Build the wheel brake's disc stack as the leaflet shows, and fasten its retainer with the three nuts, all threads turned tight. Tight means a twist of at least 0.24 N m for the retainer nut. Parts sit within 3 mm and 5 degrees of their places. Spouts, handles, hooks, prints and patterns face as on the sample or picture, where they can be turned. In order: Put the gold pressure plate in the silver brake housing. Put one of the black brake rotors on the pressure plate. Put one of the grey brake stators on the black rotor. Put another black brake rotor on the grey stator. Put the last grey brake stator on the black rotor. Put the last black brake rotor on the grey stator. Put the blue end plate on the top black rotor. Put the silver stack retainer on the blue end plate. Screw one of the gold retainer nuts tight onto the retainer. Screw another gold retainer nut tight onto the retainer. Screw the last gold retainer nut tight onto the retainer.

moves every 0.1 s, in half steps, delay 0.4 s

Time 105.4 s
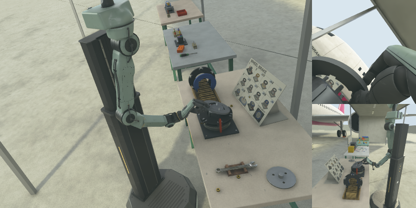C534 R540748579596526488528406520000t523544648i522568650m508554576r486551568e422706537

R493516495
R494516498
R494518498498500503500
R496520499
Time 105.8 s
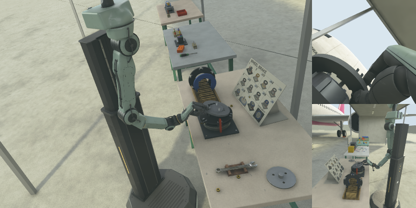C534 R539752578596525488527405519000t523544648i522568650m508554576r486551568e424707539

R496520499497500508500t503532486
R498518499496500509500
R500514500494500508500
R500508500495500507500
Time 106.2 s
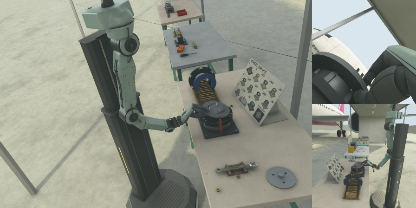C534 R538756578596525488527406519000t524543649i522568650m508554576r486551568e426707540

R500502500498500506500t501533486i505471486
hold
hold
hold
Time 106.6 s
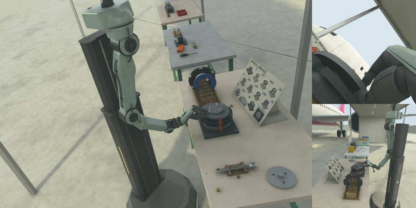C534 R538759578595529487532408523000t524542649i522567649m508554576r486551568e425707540

R501502498t500520494i502484494
R500500497499502502500t500502500i500498500
R495500497t500499500i500501500
R493500495
R490500490t500500499i500501499
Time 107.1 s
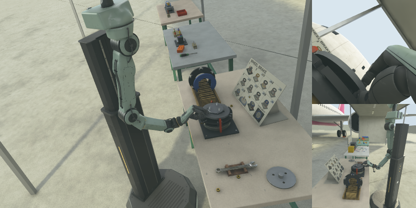C534 R538759578594531487533408523000t525542649i523567649m508554576r486551568e425707539

R484500488t499498499
R478496487t499494499i500503499
R476492485497504500500t496492499i498508500m500498504r500498505
R482484495493510503500t494493500i498507501m500499504r500497508
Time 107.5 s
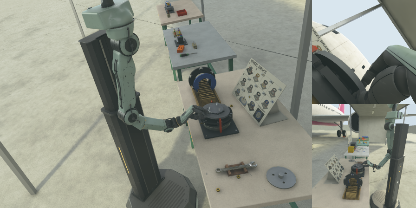C534 R537759577594531486534409523002t526541650i523570650m508554576r486551568e424706538

R489480505492516504500t495498500m500499509r500498509
R496476512490520507500t497501500m500500506r500499507
R500474517488524511500t500503500
R501472523485526514500t500502500m500500503r500500503
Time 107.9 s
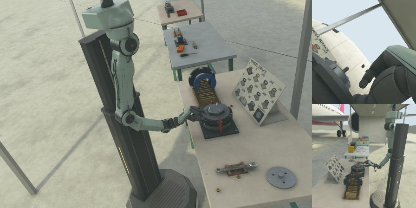C534 R532757575593532482536410524012t522534649i521576649m508553579r487549572e421705533

R502468528485528518500
R507464535484526523500m500500503
R513462544485520528500m500500503
R521460554485516531500
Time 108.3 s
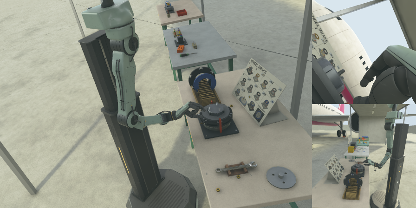C534 R531752577586537464547415524011t520535649i521577650m508552585r487548579e427705529

R523456561485512531500m500500502
R525454564486506534500
R527456566487502535500
R527458563489496534500
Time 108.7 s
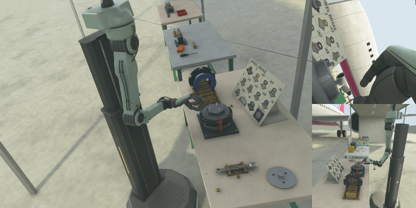C534 R533744586569548446567430524010t520535649i521577650m508552589r487548580e434707534

R525456559489492534500
R523458558490488535500
R523460558491484533500
R519466563491480530500
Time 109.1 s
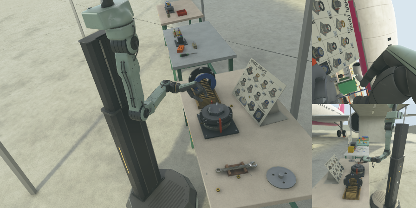C534 R539735600554558440583452528010t520535649i521577650m508552590r487548580e441709547

R516476570493476527500
R511484579494474525500
R503492586495470524500
R501498589497468522500
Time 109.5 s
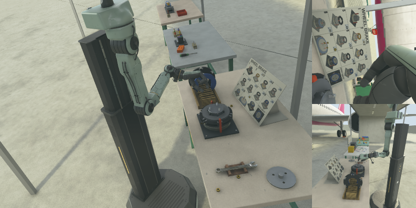C534 R543727614545566441588477541010t520535649i521577650m508552590r487548580e448709560

R502498587499468519500
R500498586498466516500
R500500583500464514500
R500500580501464513500
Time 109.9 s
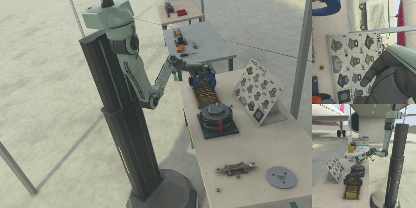C534 R545725633545572447580495560010t520535649i521577650m508552590r487548580e455707571

R501500579501464508500
R502500577503464507500
R501500574504462505500
R501502572505462503500
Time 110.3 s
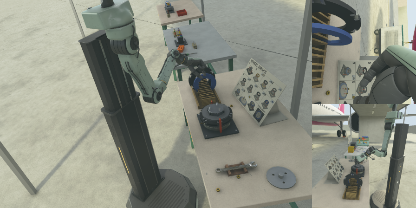C534 R545725652549577458561504579010t520535649i521577650m508552590r487548580e460705580

R499502570504462501500
R499502570506462499500
R500502569507462497500
R500502566507464497500
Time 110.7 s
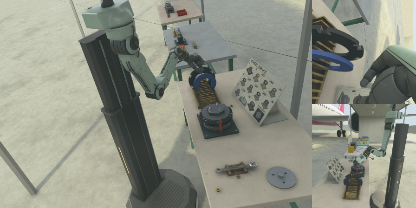C534 R546724670556579474536505593010t520535649i521577650m508552590r487548580e464702586

R501502562508464496500
R500504552508470496500
R502504536505480496500
R501502520504488498500
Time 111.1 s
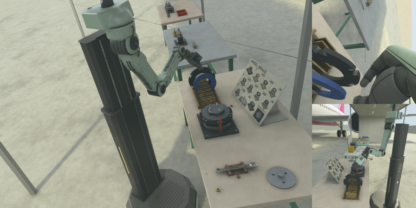C534 R546724686562578493509501600010t520535649i521577650m508552590r487548580e467700590

R500502507503494500500
hold
hold
hold
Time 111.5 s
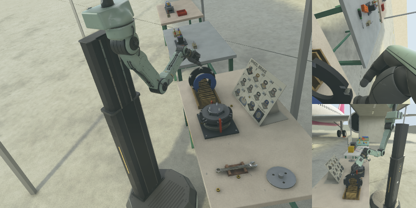C534 R546725696564577507492498600010t520535649i521577650m508552590r487548580e470698592

hold
R500508500t500501500i500499500
R500518500t500506499i500495499m500500499r500500499
R500532500t500501500i500499500m499500500r501500500
R500542500t500504499i500497499r500500499
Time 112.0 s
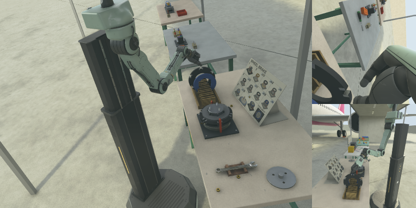C534 R546725696564577508491497600010t520535649i521577650m508552590r487548580e470698592

R500542500t500499500i500501500m500500501r500500501
R500538500
R500532500
R500526500
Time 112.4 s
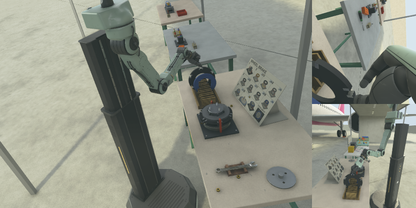C534 R546730696564577508491497600006t520538648i521574650m508552589r487548579e469699591

R500520500
R498514499
hold
hold
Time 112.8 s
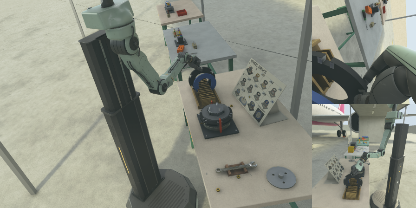C534 R547738696564577508491497600007t520538648i521575650m508552590r487548580e469699590

hold
Rt500502501i500499501
Rt500504501i500497501
Rt500504500i500496500
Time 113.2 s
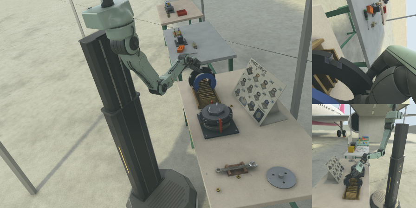C534 R546740696564577508491497600007t520538648i521575650m508552590r487548580e469699590

Rt500506500i501494500
Rt500506500i501494500
Rt500500499i501497500
Rt501513495i502487495m500500498r500500498
Rt503526489i504475488m500499496r500500496
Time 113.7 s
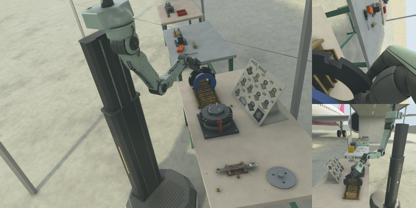C534 R546740696564577508491497600001t520541649i521571650m508552590r487548580e469699590

Rt504537484i506467483
Rt504535484m500500496r500500496
R500496500m500500496r500500497
R500494500m500500496r500500497
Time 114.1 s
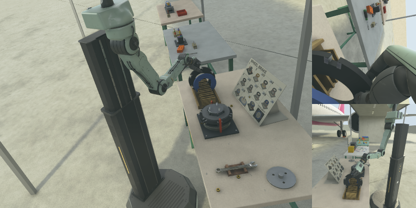C534 R546741696564577508491497600000t520543648i522568650m508552588r487549578e469699590

R500486500m500500496r500500497
R500474500
R500458500m500500496r500501497
R498442499
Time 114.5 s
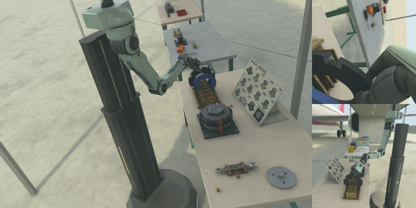C534 R546740696564577508491497600000t520544648i522568650m508552583r487549574e469699590

R498424499m500500497r500501497
R500410500
R500402500m500501498r500501498
R500396500
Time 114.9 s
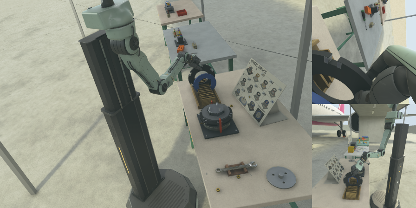C534 R546732696564577508491497600000t520544648i522568650m508552579r487549571e469699591

R501396496
R500404490498504499500t506533484m500501499r500501499
R501420474498510499500
R503442453499516502500
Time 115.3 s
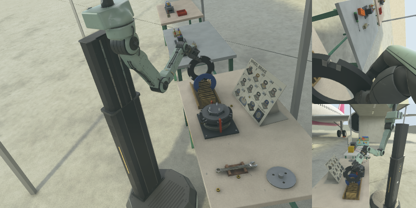C534 R546711696564577508491497600000t519544648i522568650m508553577r487550568e472696595

R504466432499522502500
R507486414500528500500
R509498401500532500500
R509502396498534499500
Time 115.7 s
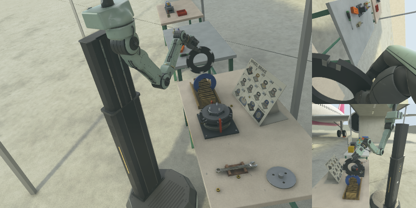C534 R547694690564577504498497600000t519544648i522568650m508554576r487551567e474694598

R508504398498536499500
R508506398497536500500
R509504396497536500500
R509504396498536499500
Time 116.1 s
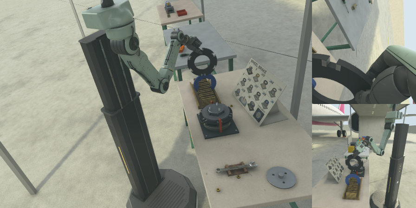C534 R549692669563577490520497598000t519544648i522568650m508554576r487551567e470699590

R509504396498534499500
R509504396497534500500
R512506400500534500500t507533485
R511508408503532495500
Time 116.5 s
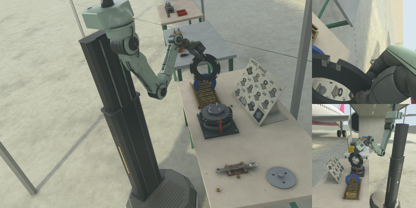C534 R550693649559577475542497591000t519544648i522568650m508554576r487551567e467702583

R513512416507528490500
R514518424512522484500
R514522432517518480500
R515524437520516475500
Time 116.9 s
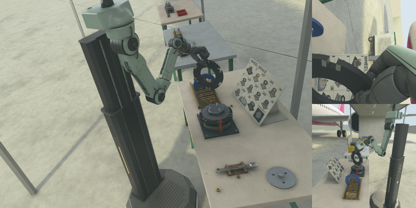C534 R552694624551577462565495576000t520544648i522568650m508554576r487551567e462706573

R516526443520514472500
R515528444520514472500
R514526449520512475500
R513522453518510478500
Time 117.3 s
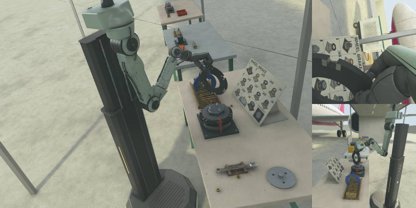C534 R556699609556574463573476564000t520544648i522568650m508554576r487551567e451709559

R511518464513508482500
R506512477509506487500
R501506488506504492500
hold
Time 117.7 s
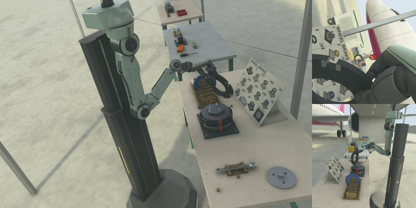C534 R560704597566568468572454552000t519544648i522568650m508554576r487551567e438709548

R500500500
hold
Rt509533485
R498504499
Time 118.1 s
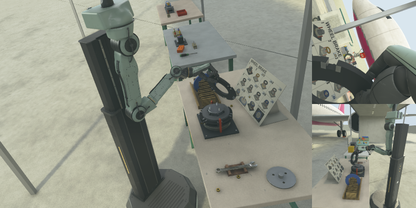C534 R561706594569565469571447547000t519544648i523568650m508554576r487551567e434709546

R495512497
R493526495
R492540494
R490546493501500498500
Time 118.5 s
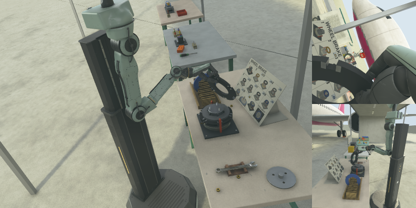C534 R561706594569565469571447547000t519544648i523568650m508554576r487551567e434709546

R489544492502500497500
R482536487505500493500
R474528482508500489500
R466526476510500485500
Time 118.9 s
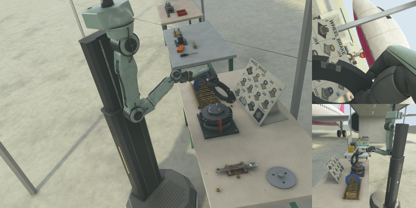C534 R559714593569565469571447547000t519544648i523568650m508554576r487551567e430708543

R464524475512500484500
R467526477510500483500
R477526481510500483500
R480526483510500485500
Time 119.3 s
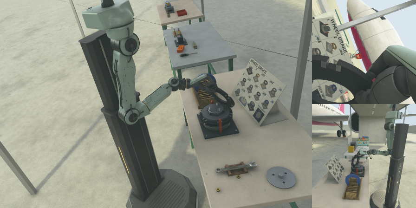C534 R554721589574561473566439544000t519544648i523568650m508554576r487551567e422706537

R480528486510500485500
R480528486512502484500
R484526488510500485500
R485526490508500489500
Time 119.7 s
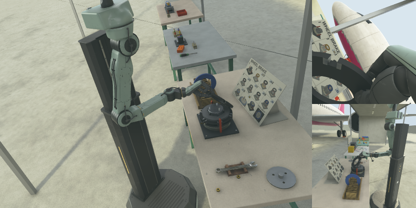C534 R548727585581553477558428539000t520544648i522568650m508554576r487551567e415703532

R487526491508500489500
R487526491507500490500
R489526492506502492500
R489524492506502492500
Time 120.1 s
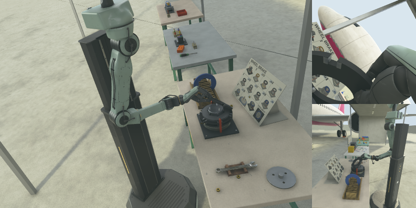C534 R545733582587546481550420533000t521544648i522568650m508554576r487551567e414703531

R490524493506500492500
R492524494506500492500
R492524494506500492500
R492524494506500492500
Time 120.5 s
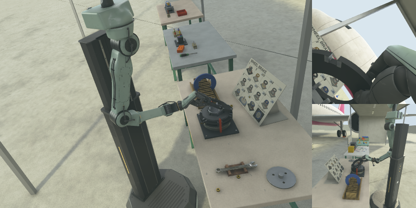C534 R542738581590540483543415529000t522544648i522568650m508554576r487551567e415703531

R492522494507500490500
R493522495507500490500
R495522494507502490500
R493522495507502490500
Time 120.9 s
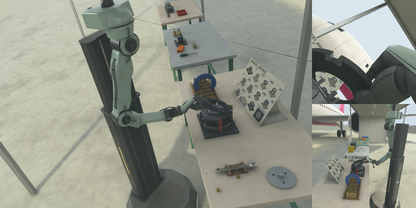C534 R540743580593534485537411525000t522544648i522568650m508554576r487551567e417704533

R495520497506500492500
R497518498
R497518498501500498500
R495516497
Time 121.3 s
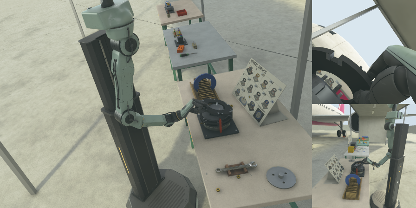C534 R539748579595527486530406520000t522544648i522568650m508554576r487551567e422706536

R497516498500500503500
R498516499499500504500
R498516499495500507500
R498512499493500510500
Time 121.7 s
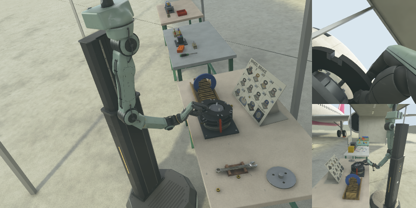C534 R538751578596525487527405518000t523544648i522568650m508554576r487551567e424707538

R498508499495500511500t502535484
R498506499496500509500
hold
hold
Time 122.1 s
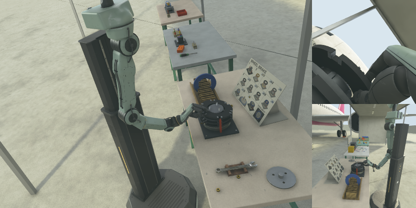C534 R538755578595528486531407521000t524543649i522567649m508554576r487551567e424707538

Rt501533486i506470485
R498500499500500500500t500517494i503485494
Rt500501500i501500500
R497498498t500500499i500501500
R493498495t500500499i499501500
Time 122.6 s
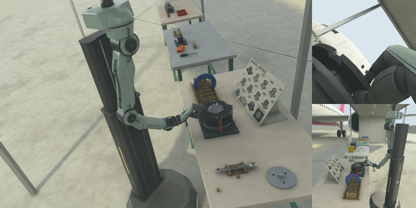C534 R537756578594531486534408522000t524542649i522567649m508554576r487551567e423706537

R490502493499500502500i499501500
R489504492t500499500i500501500
R489510492t499494500i500505499m500500501r500499501
R487514491t496492501i499507500m500499506r500498506
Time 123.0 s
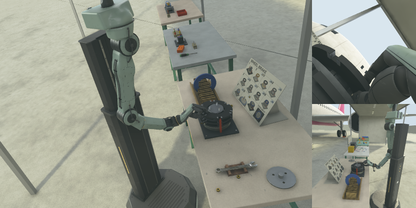C534 R537756578594531486533408522002t525540649i522569650m508554576r487551567e422706537

R485516490t494489501i499507500m500499505r500497508
R485514490t495488502i499504501m500499509r500498509
R485502490t496494501i500500501m500500505r500499506
R481494489499504502500i500498500m500501505r500500504
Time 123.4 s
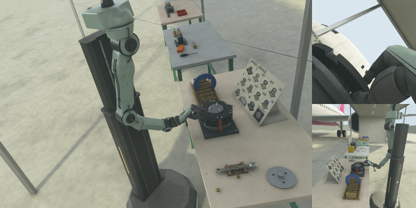C534 R535757576594531486533408523002t525543647i522573649m508554576r487551568e422706536

R480484493495510504500t498499500m500500503
R486476502491516506500t501504500m500500503
R496474509490520507500r500500501
R501476516490522510500m499500502
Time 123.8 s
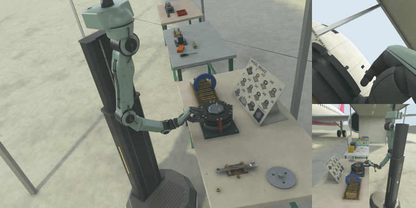C534 R531759573594531485534409523015t519532649i521578650m508552585r487548578e420705534

R502476521487524515500
R503474524485526518500
R504470525485526521500t501501499m500500501
R509470533484522526500
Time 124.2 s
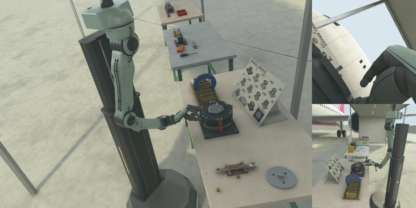C534 R529754574589535472541412523011t519534649i521577650m508552588r487548579e424704526

R516470543485518528500
R524470553485514531500
R529470560485510531500
R529470560487506532500
